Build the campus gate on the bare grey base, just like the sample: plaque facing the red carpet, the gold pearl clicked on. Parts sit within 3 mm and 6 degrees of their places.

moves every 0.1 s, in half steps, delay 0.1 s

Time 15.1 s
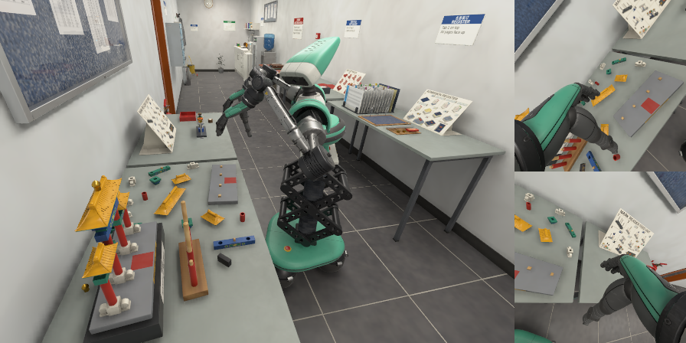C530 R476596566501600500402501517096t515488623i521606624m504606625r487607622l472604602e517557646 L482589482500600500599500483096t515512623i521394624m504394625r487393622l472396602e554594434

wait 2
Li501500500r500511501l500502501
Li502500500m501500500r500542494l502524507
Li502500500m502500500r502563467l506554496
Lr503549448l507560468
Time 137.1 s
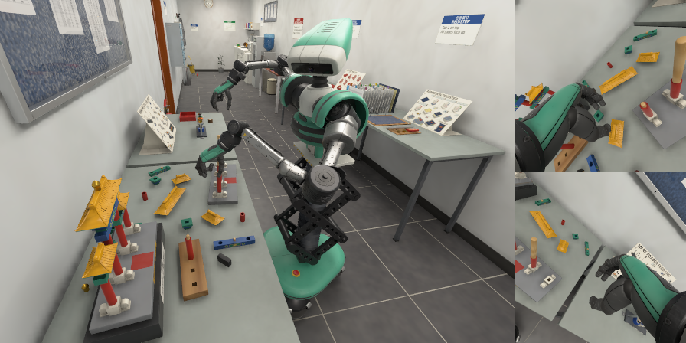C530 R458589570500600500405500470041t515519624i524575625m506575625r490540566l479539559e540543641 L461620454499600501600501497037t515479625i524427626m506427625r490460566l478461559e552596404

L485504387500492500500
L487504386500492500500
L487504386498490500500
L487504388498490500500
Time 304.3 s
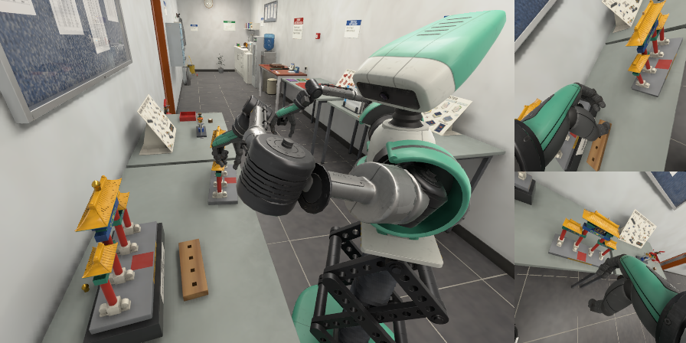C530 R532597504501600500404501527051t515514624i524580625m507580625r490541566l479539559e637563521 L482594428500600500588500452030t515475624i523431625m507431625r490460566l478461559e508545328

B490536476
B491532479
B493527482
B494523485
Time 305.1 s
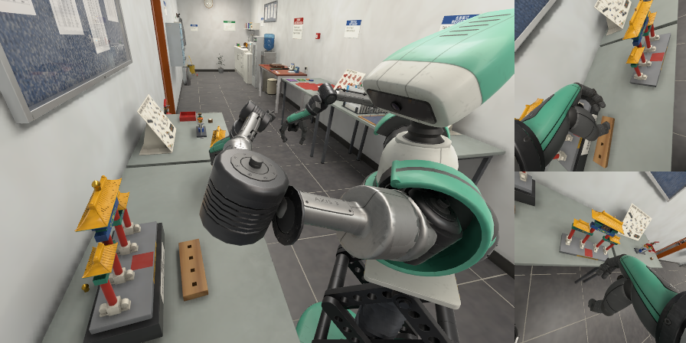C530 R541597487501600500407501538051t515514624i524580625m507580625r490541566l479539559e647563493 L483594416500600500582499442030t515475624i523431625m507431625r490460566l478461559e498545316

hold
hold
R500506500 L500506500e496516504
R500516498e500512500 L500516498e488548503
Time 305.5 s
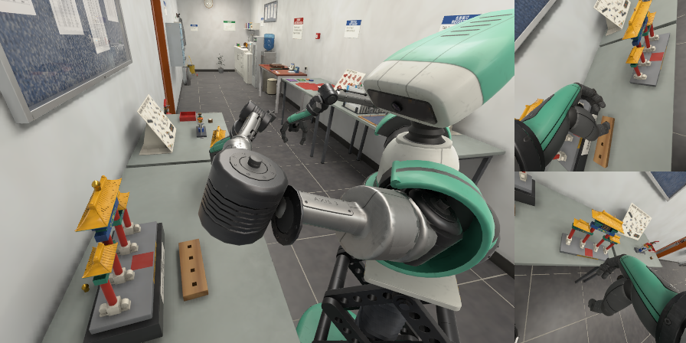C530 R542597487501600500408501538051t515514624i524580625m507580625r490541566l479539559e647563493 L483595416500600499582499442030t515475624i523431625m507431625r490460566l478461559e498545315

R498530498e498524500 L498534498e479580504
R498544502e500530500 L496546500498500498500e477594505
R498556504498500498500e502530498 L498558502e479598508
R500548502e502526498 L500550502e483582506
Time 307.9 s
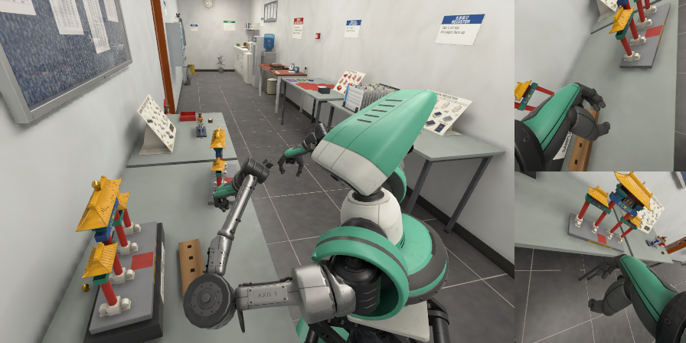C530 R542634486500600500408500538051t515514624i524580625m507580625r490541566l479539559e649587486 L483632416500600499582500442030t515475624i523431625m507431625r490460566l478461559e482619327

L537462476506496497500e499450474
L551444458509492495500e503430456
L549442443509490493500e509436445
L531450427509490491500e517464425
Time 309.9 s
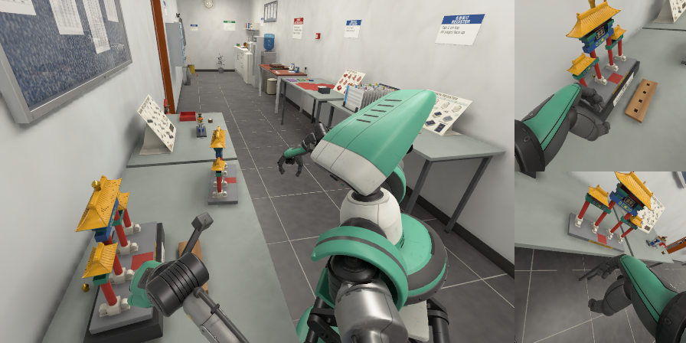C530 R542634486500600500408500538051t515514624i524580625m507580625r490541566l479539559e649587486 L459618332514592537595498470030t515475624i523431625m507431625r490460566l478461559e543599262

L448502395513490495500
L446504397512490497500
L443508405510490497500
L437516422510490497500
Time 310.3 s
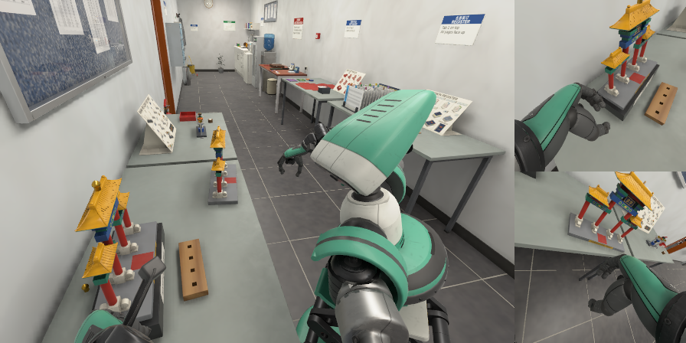C530 R542634486500600500408500538051t515514624i524580625m507580625r490541566l479539559e649587486 L447618311513588546597498476030t515475624i523431625m507431625r490460566l478461559e543600262

L428528445510490497500
L418540474510490499500
L413550502510490499500
L410558528512490497500
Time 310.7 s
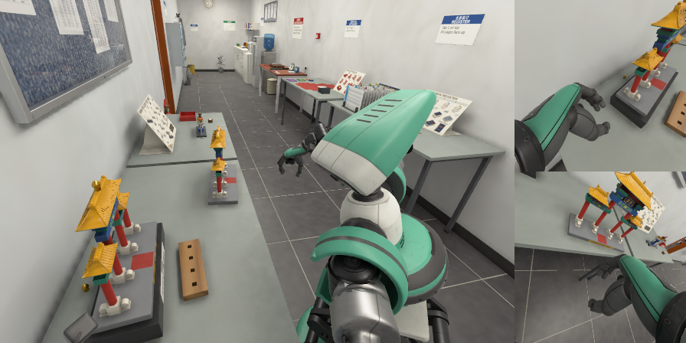C530 R542634486500600500408500538051t515514624i524580625m507580625r490541566l479539559e649587486 L433623299512583554598497483030t515475624i523431625m507431625r490460566l478461559e533603264

L410560542512488497500
L412562546512488499500
L414562546512488501500
L418564545512488501500
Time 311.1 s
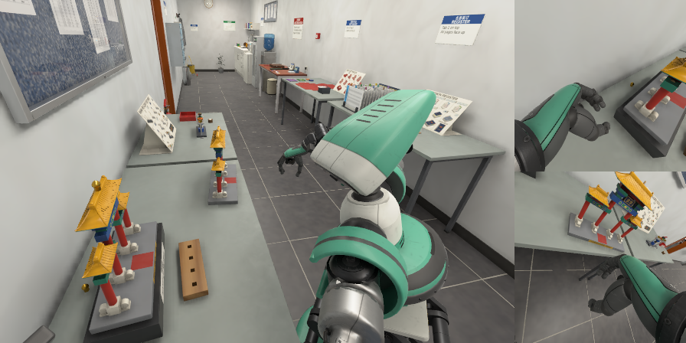C530 R541634486500600500408500538051t515514624i524580625m507580625r490541566l479539559e649587486 L415635306510578562599496489030t515475624i523431625m507431625r490460566l478461559e518607270

L425566541512490499500
L442564533510492499500
L459560523508492501500
L476550513
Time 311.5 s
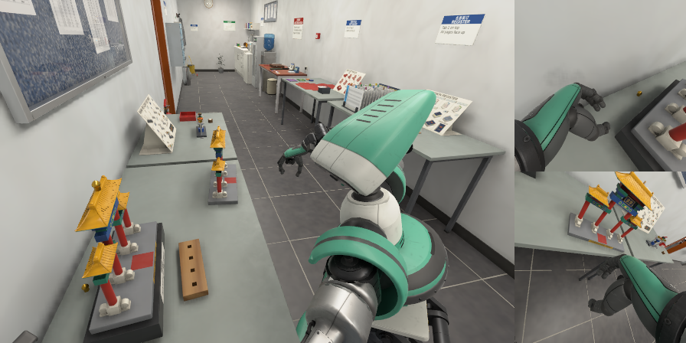C530 R541634486500600500408500538051t515514624i524580625m507580625r490541566l479539559e649587486 L400648314506572569600496495030t515475624i523431625m507431625r490460566l478461559e506613279

L489538507
L498520504
hold
hold
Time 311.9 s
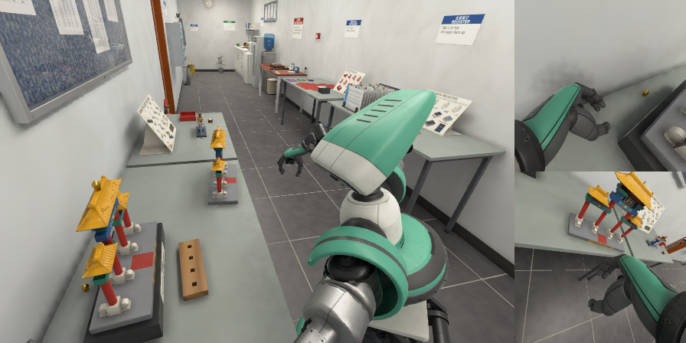C530 R541634486500600500408500538051t515514624i524580625m507580625r490541566l479539559e649587486 L397656316504571570600497497030t515475624i523431625m507431625r490460566l478461559e503616281

hold
L495500522
L489500543
L483504562
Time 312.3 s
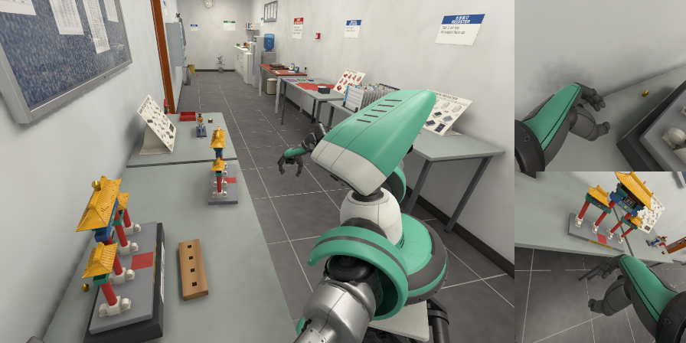C530 R542634486500600500408500538051t515514624i524580625m507580625r490541566l479539559e649587486 L396656318504571570600497497030t515475624i523431625m507431625r490460566l478461559e503616281

L478508570e473502525
L475512578
L473510579500500500500
L473512579
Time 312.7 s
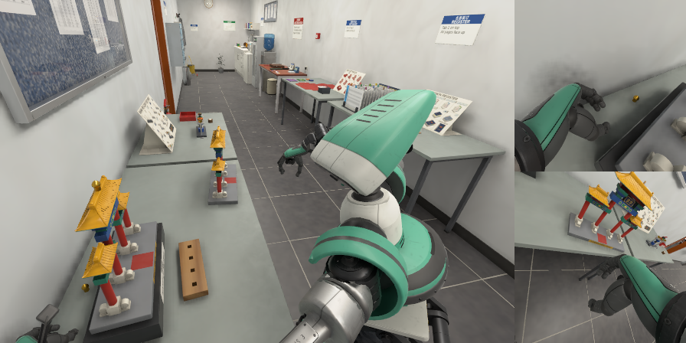C530 R542634486500600500408500538051t515514624i524580625m507580625r490541566l479539559e649587486 L392658333504571570600497497030t515475624i523431625m507431625r490460566l478461559e499616286

L473510577
L475508572
L478504564
L484504550
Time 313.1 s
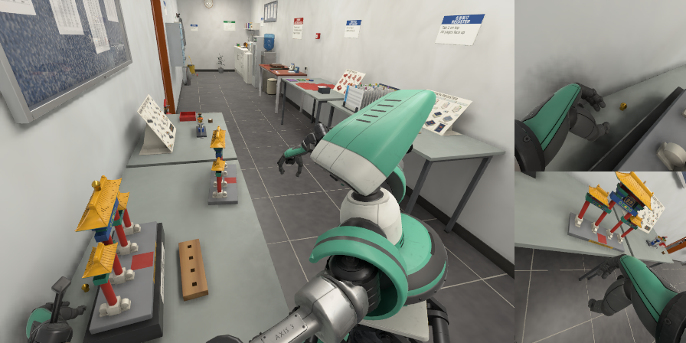C530 R541634486500600500408500538051t515514624i524580625m507580625r490541566l479539559e649587486 L387660348504571570600497497030t515475624i523431625m507431625r490460566l478461559e492619295

L487502539
L493502523
L496500514
hold
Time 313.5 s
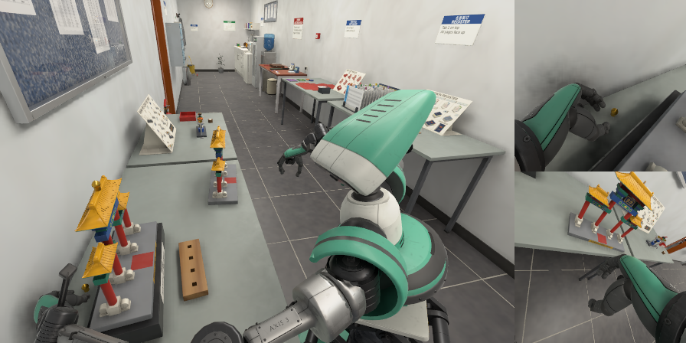C530 R541634487500600500408500538051t515514624i524580625m507580625r490541566l479539559e649587486 L385660355504571570600497497030t515475624i523431625m507431625r490460566l478461559e489619301

hold
hold
L497502512
L493506523
L492508531
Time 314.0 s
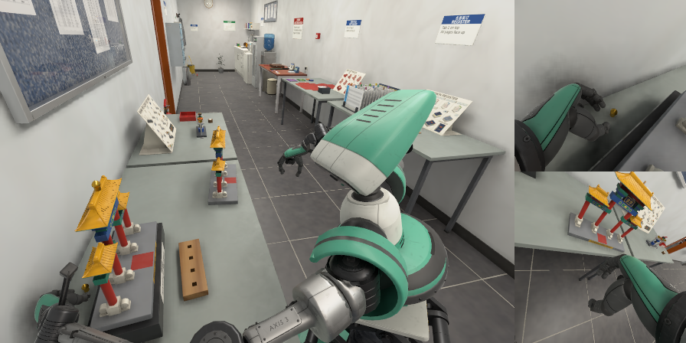C530 R542634486500600500408500538051t515514624i524580625m507580625r490541566l479539559e649587486 L384661356504571570600497497030t515475624i523431625m507431625r490460566l478461559e489620302

L494508530
L497508524
L498508518i500499500
L497506510i500500501
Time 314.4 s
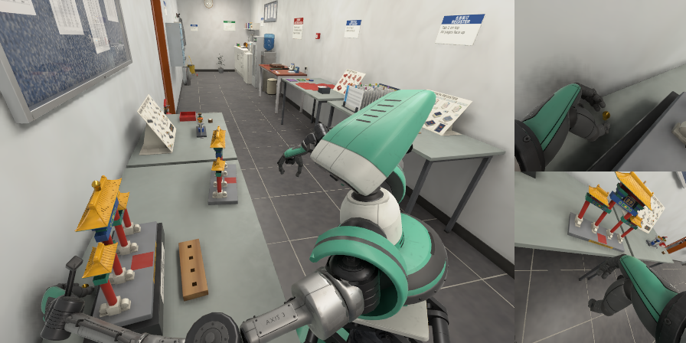C530 R541634487500600500408500538051t515514624i524580625m507580625r490541566l479539559e649587486 L383662362504571570600497497030t515475624i523431625m507431625r490460566l478461559e487620306

L497504508
Li500501500
hold
Lm499501500
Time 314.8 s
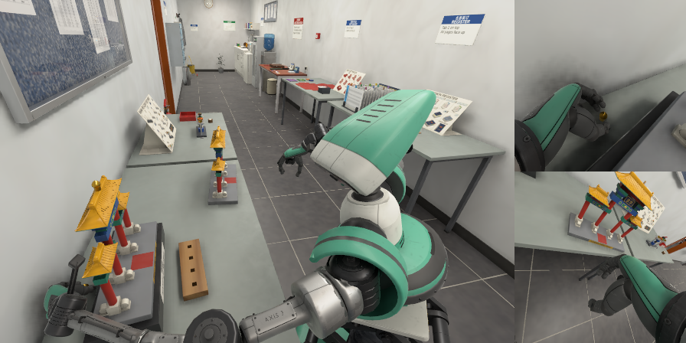C530 R541634486500600500408500538051t515514624i524580625m507580625r490541566l479539559e649587486 L383663364504571570600497497030t515475624i523431626m507431625r490460566l478461559e487621307

Lt500495500i500505500m499505500
Lm500505500
Li500505500m500505500
Lt500496500i500505500m500505500
Li500505500m500505500
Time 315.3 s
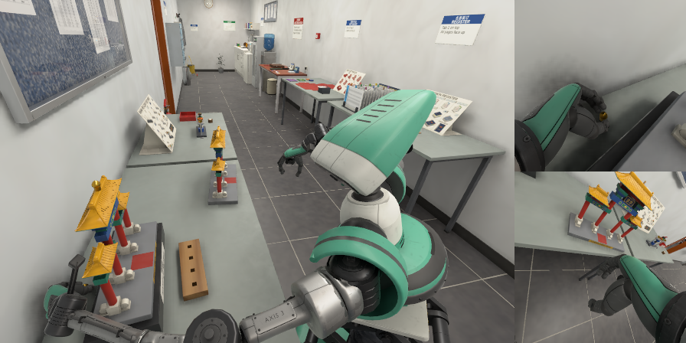C530 R542634486500600500408500538051t515514624i524580625m507580625r490541566l479539559e649587486 L383663364504571570600497497020t515471624i523436625m506436625r490460566l478461559e487621307

Lt500496500i500505500m500505500
Lt500496500i500506500m500505500
Lt500501500i500500499m500505500
Lt500498499i500503499m500501499
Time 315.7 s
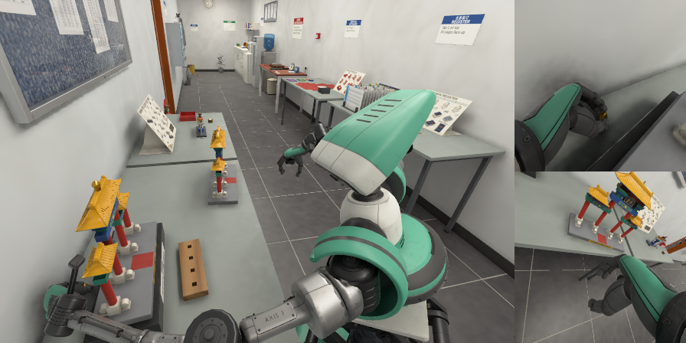C530 R542634486500600500408500538051t515514624i524580625m507580625r490541566l479539559e649587486 L383663364504571570600497497012t515468625i524441626m506441626r490460566l478461559e487621307

Lt501490497i499505498m500503498r500500499l501500499
Lt501485495i499507498m500504497r500500497l501500497
Lt501486496
Lm499505498r500500497l501500497
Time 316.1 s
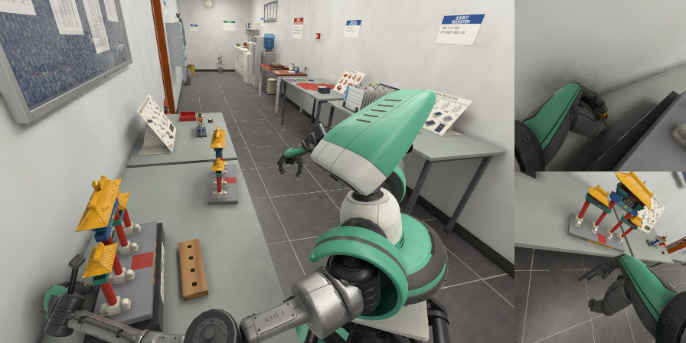C530 R542634486500600500408500538051t515514624i524580625m507580625r490541566l479539559e649587486 L383663364504571570600497497010t515467624i524442625m507443625r490460564l479461558e487621307

Li498507498r500500497
Lt502488497l501499498
Lr500500497l500500498
hold
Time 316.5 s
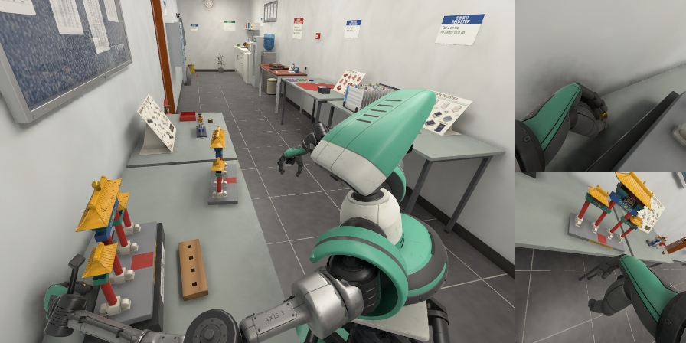C530 R542634486500600500408500538051t515514624i524580625m507580625r490541566l479539559e649587486 L383663364504571570600497497010t515467624i524442626m506443625r490460561l479461555e487621307

L502496496r500499497l500500498
L503492492
L504486480
L508482465r500499499l500499499
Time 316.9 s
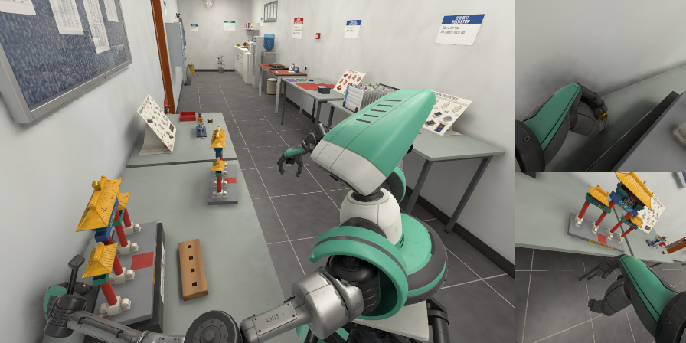C530 R541634487500600500408500538051t515514624i524580625m507580625r490541566l479539559e649587486 L383663363504571570600497497010t515467624i524442626m506443625r490459558l479461553e487621306

L513484441
L521488424e524488448
L528492413r500499499l500499499e531486441
L534492403t501488496i499508497
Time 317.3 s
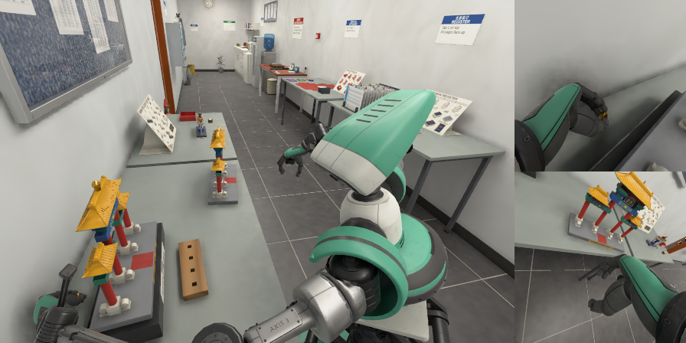C530 R541634487500600500408500538051t515514624i524580625m507580625r490541566l479539559e649587486 L385660353504571570600497497010t515467624i524442626m506443625r490458557l478460552e490619299

L537494396r499499499
L539496392l500499500
L543498392t502486495i498508497m500506497
L545498395t502489497i498507498m500505498
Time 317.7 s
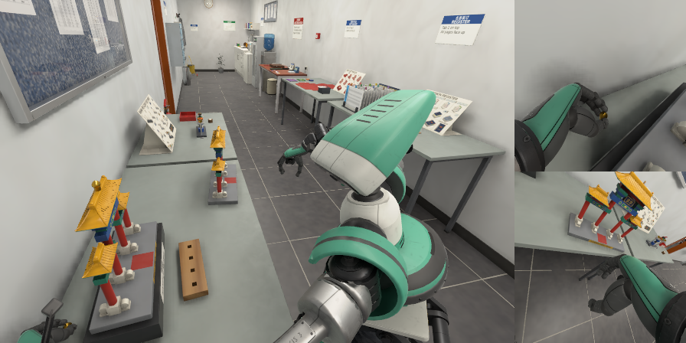C530 R542634486500600500408500538051t515514624i524580625m507580625r490541566l479539559e649587486 L392659332504571570600497497009t514467624i524442625m506443625r490457556l478458551e498617287

L550500399t502487496i498508497
L559500410t502489497i498507498
L565502423
L568504438t502487496i498508497
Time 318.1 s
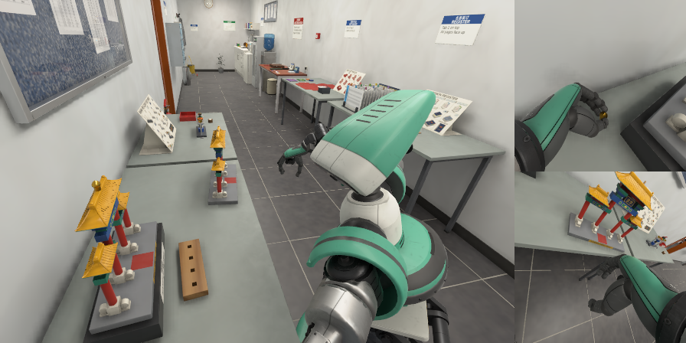C530 R541634486500600500408500538051t515514624i524580625m507580625r490541566l479539559e649587486 L402659311504571570600497498009t515467624i524442626m506443625r489457556l478458551e508614277

L560510453t502485495i498509496m500506497
L548512469t502483494i498510496
L532514486t502486495i498509497r500499500
L517510494t501489497i499507498m500504498
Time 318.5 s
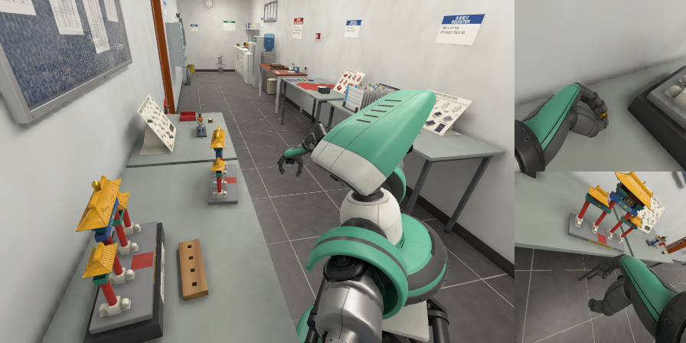C530 R542634486500600500408500538051t515514624i524580625m507580625r490541566l479539559e649587486 L414661301504571570600497498009t515467624i524442625m506443625r489457556l478458551e518608270

L508508499
hold
hold
hold
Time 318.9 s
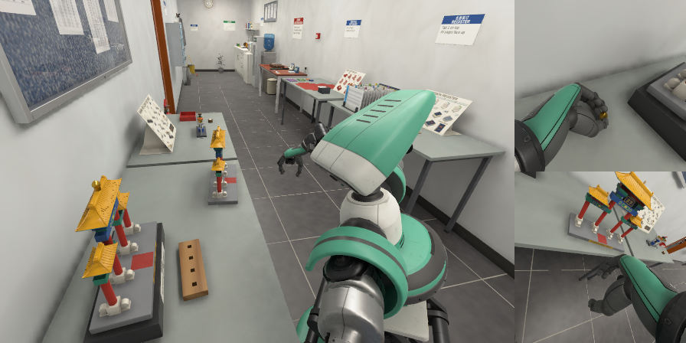C530 R541634486500600500408500538051t515514624i524580625m507580625r490541566l479539559e649587486 L416663300504571570600497497009t515467624i524442626m506443625r490457556l478458551e520607269

L500500500
L500502500
L500506500
L500506500
L500504500
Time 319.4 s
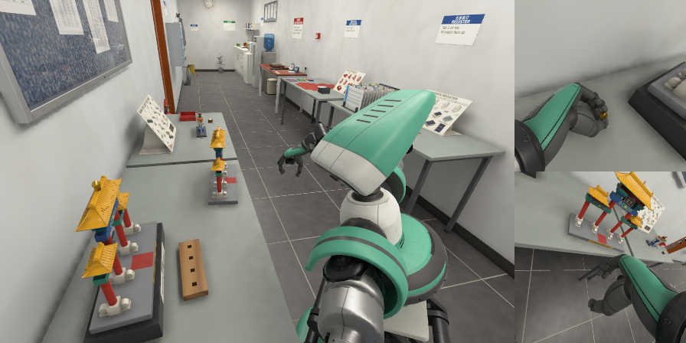C530 R542634486500600500408500538051t515514624i524580625m507580625r490541566l479539559e649587486 L416663300504571570600497497009t515467624i524442626m506443625r490457556l478458551e520607269

hold
hold
hold
Lt501491498i498506498m500503499
Lt500497499i499502499m500501499
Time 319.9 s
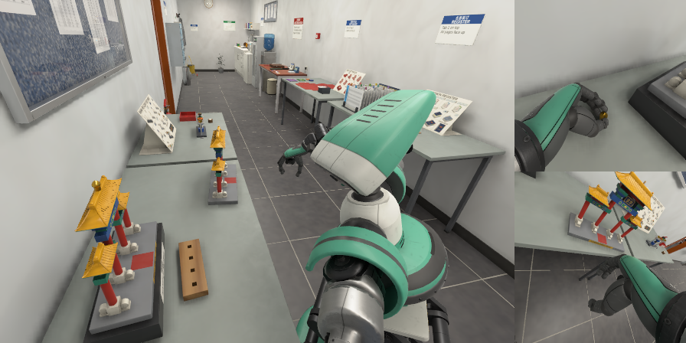C530 R542634486500600500408500538051t515514624i524580625m507580625r490541566l479539559e649587486 L416664300504571570600497497009t515467624i524442626m506443625r490457556l478458551e519607269

Lt500501500i500499500m500499500
Lt500501500i500499500m500499500
Lt500502500i500498500m500498500
Lt500502500i500498500m500497500
Lt500505500i500493500m500493500r500501501l500501501
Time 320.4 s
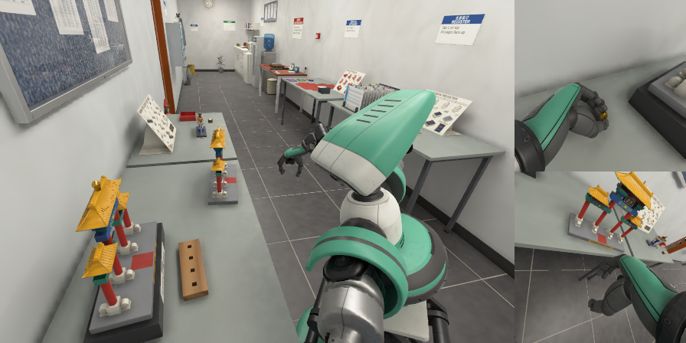C530 R542634486500600500408500538051t515514624i524580625m507580625r490541566l479539559e649587486 L416664300504571570600497497014t514469624i524440626m506441625r490457556l478458551e519607269

Li500493500m500491501r500500503l500500503
Lt500502500i500496500m500492501r500501504l500501504
Lm500494501r501503505l501502506
L500498500t501501500i500499500m500494500r500502505
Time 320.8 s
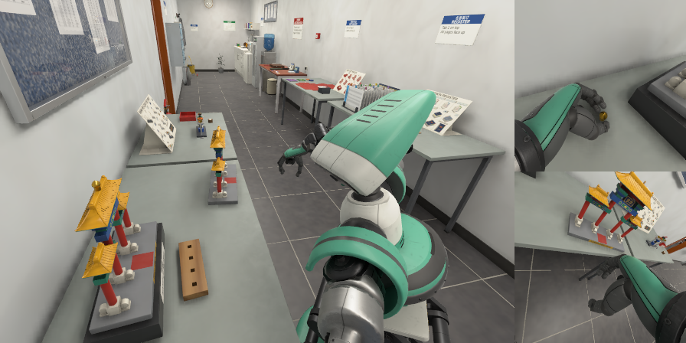C530 R542634486500600500408500538051t515514624i524580625m507580625r490541566l479539559e649587486 L416664300504571570600497497025t514473624i524433626m506433625r490458560l478459554e519607269

L500482500496502500500t501503500i500497500m500493500r500501505l501500502
L500466500492506501500r500500502l501500502
L500464502484516502500t500502500m500501500r500500502
L500478504477524503500t500503500i500497500m500501500
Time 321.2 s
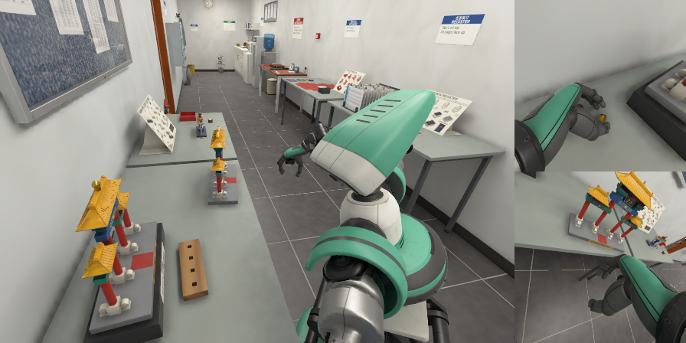C530 R541634486500600500408500538051t515514624i524580625m507580625r490541566l479539559e649587486 L416660300506574567600497494032t515476624i524431626m506426625r490460565l479460559e520607269

L497488506473526505500t500503500i500497500l500501501
L497490506473526505500t500503500
L497488506473526507500
L499490506473526507500
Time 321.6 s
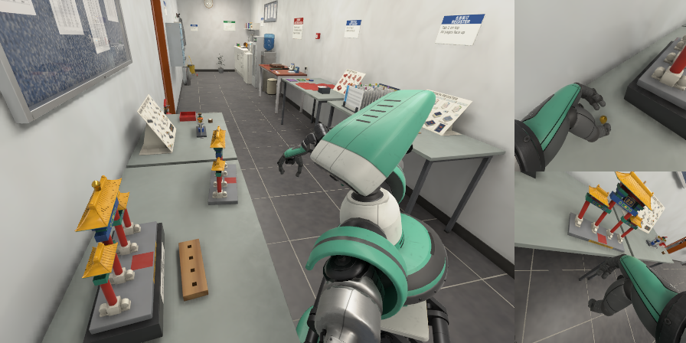C530 R541634486500600500408500538051t515514624i524580625m507580625r490541566l479539559e649587486 L416657300514585551597498476036t515479624i524428626m506427625r490460566l479461560e517608271

L500490504473528509500
L502490504473528511500
L501490506475526511500
L501490506474526513500
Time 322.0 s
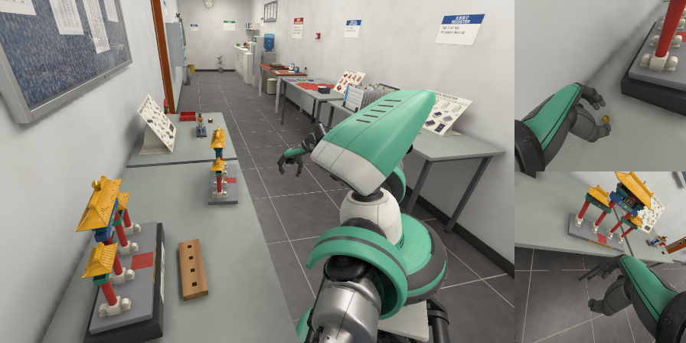C530 R541634486500600500408500538051t515514624i524580625m507580625r490541566l479539559e649587486 L416656300516594531591498459037t515479624i524428626m506427625r490460566l479461560e514609272

L501490506476526513500
L503490506476528515500
L503492506476528515500
L504492504478526518500
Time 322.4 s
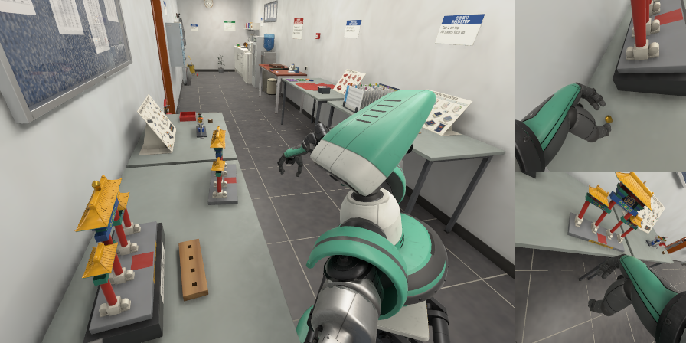C530 R541634486500600500408500538051t515514624i524580625m507580625r490541566l479539559e649587486 L416654301510599511581499442037t515479624i524428626m506427625r490460566l479461560e513609273

L502496502482522514500
L502500502487516511500
L502502502493510507500
hold
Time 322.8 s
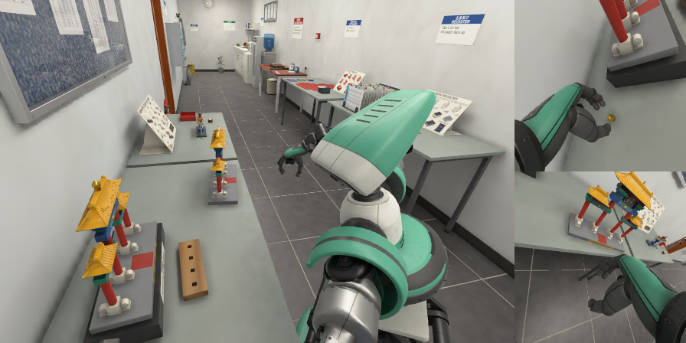C530 R542634486500600500408500538051t515514624i524580625m507580625r490541566l479539559e649587486 L416654301501600499573498431037t515479624i524428626m506427625r490460566l479461560e514609272

hold
hold
L500514502
L498530502502500498500
L500538502
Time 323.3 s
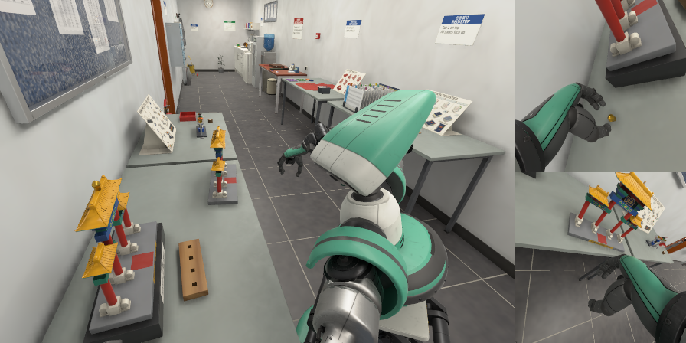C530 R542634486500600500408500538051t515514624i524580625m507580625r490541566l479539559e649587486 L416655301500600499572499431037t515479624i524428626m506427625r490460566l479461560e515608272

L500536500t500497500i500503500m500502500
L500526498t500496500m500501500
L500516498t500491499i499505499m500504499r500500498l500499498
L500508500t500499500i499501500m500501500r500500501l501500500
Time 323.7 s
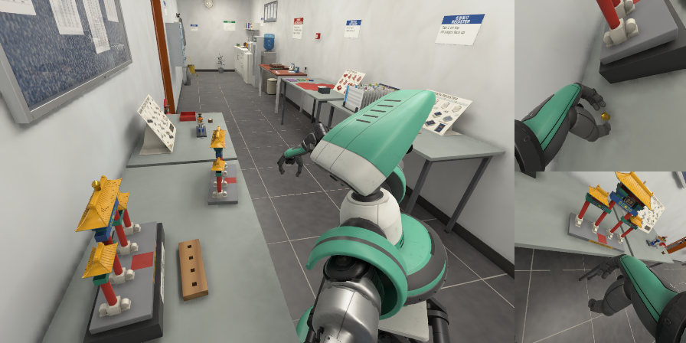C530 R541634486500600500408500538051t515514624i524580625m507580625r490541566l479539559e649587486 L416662301501600500572499431033t515477624i524430626m506428625r490460566l479461560e514609272

Lm500502500r500500501
Li500499500r500500501l500500501
Lt500498500i500503499m500502500
Lt500495500i500506500m500504500
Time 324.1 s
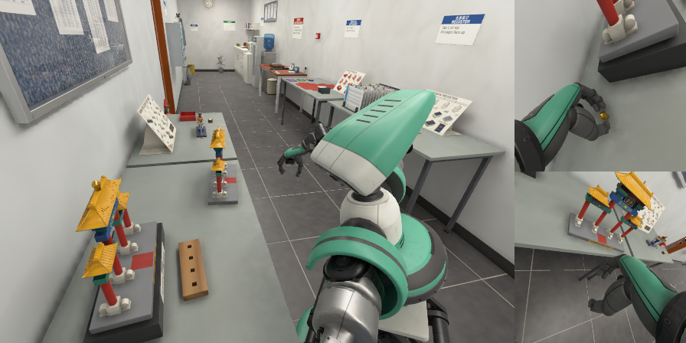C530 R541634486500600500408500538051t515514624i524580625m507580625r490541566l479539559e649587486 L416663301501600500572499431029t515475624i523431626m506431625r490460566l479461560e514609272

Li500504500m500504500
Lt500496500i500504500m500504500
Lt500496500i500505500m500504500
Lt500496500m500504500
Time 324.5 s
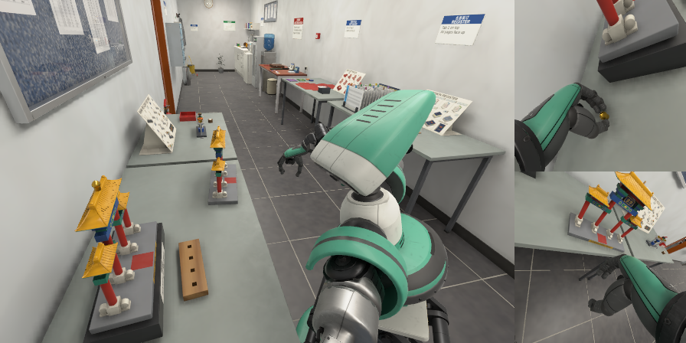C530 R542634486500600500408500538051t515514624i524580625m507580625r490541566l479539559e649587486 L416663301501600500572499431018t515470624i523437625m506436625r490460566l478461560e514609272

Lt500496500i500505500m500504500
Lt500501500i500501500m500504500
Lt500501500m500504501
Lt500496499i500503499m500501500
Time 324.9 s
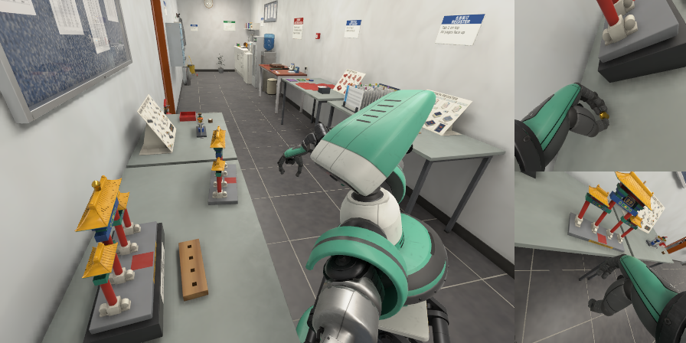C530 R542634486500600500408500538051t515514624i524580625m507580625r490541566l479539559e649587486 L416663301501600500572499431014t515469625i524440626m506440625r490460566l478461560e514609272

Lt501488497i499506498m500502498r500500498l501500498
Lt501488497r500500497l501500497
Lt501488496i499506498m500504497r500500497
Lt501488496i499507498m499505498r500500497l501500497
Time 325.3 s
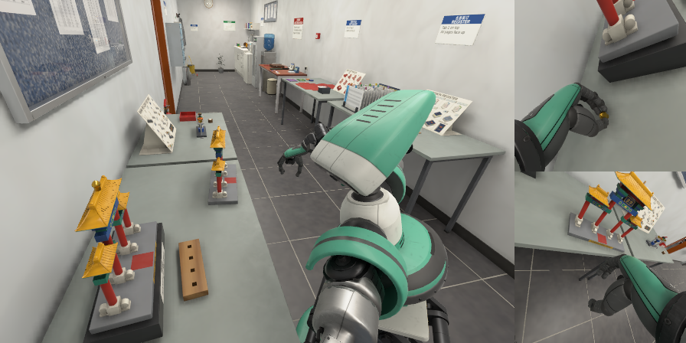C530 R542634486500600500408500538051t515514624i524580625m507580625r490541566l479539559e649587486 L416663301501600500572499431011t515466624i524441625m507440625r490460564l479461558e514609272

Lr500500497
Lr500500497l500500498
Lr500500497l500500498
L502496500
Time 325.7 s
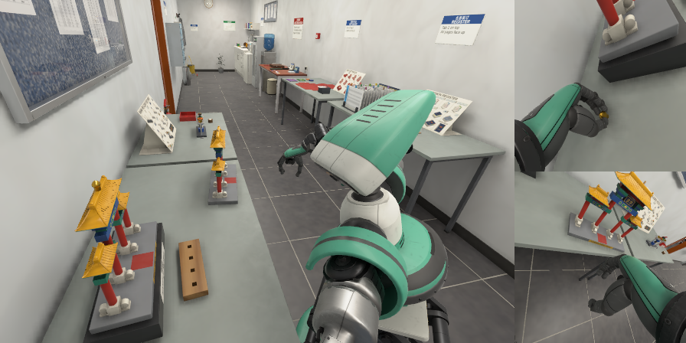C530 R542634486500600500408500538051t515514624i524580625m507580625r490541566l479539559e649587486 L416663301501600500572499431010t515466624i524441626m506440625r490460560l479461555e514609272

L505474505r500499497l500499498
L511450509
L531434526
L551434542t502489497r499499499l500499499e537476478
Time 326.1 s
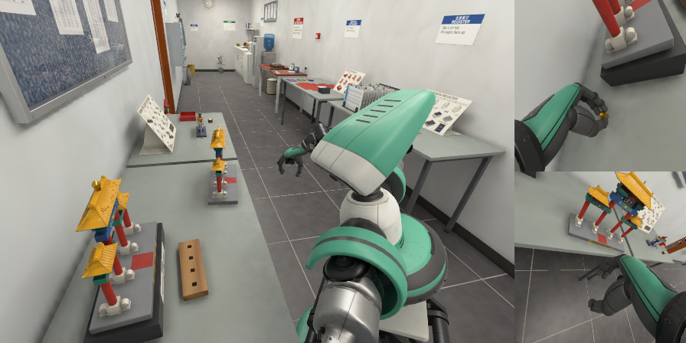C530 R541634486500600500408500538051t515514624i524580625m507580625r490541566l479539559e649587486 L418656303501600500572499431010t515466624i524441626m506440625r490459557l479460553e515608271

L568440558t502488496i498508497m500506497e545478477
L575446565t502486496i498509497r500499499l500499499
L579452568t502484495i498510497m500507497r500498499
L581454568
